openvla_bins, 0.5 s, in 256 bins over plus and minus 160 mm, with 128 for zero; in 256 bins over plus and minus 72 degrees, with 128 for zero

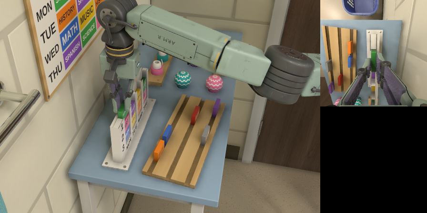R -93 -9 970, -1 78 62, -97 -15 17, 11. Base. Camera 757, 1 -78 -62

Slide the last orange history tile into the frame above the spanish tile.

128 132 131 128 128 128 62 128 128 128
